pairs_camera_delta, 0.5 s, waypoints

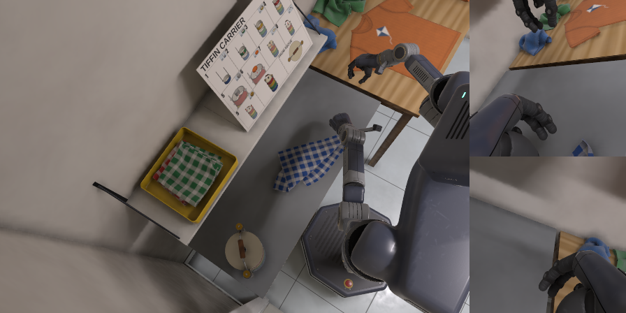R 503 -324 1449, -5 51 86, -71 -62 33, 28, tips 15 25 125, 24 68 125, 6 69 125, -10 40 66, -22 39 60. L 454 -116 1473, 20 27 94, 19 93 -31, 30, tips 15 -25 124, 24 -69 125, 6 -69 125, -10 -40 66, -22 -39 60. Base. Camera 1484, -13 -34 -93

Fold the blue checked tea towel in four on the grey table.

R: position x=+0 y=+0 z=+0 grip=+1 thumb thumb_x=+0 thumb_y=+0 thumb_z=+0 index index_x=+0 index_y=+0 index_z=+0 middle middle_x=+0 middle_y=+0 middle_z=+0 ring ring_x=+0 ring_y=+0 ring_z=-1 little little_x=+0 little_y=+0 little_z=-1 | L: position x=-92 y=+36 z=-14 rotation rx=+0.9 ry=+1.3 rz=+3.4 thumb thumb_x=+0 thumb_y=+0 thumb_z=+0 index index_x=+0 index_y=+0 index_z=+0 middle middle_x=+0 middle_y=+0 middle_z=+0 ring ring_x=+0 ring_y=+0 ring_z=+0 little little_x=+0 little_y=+0 little_z=+0 | base forward=+0 left=+0 turn_left=+0.0
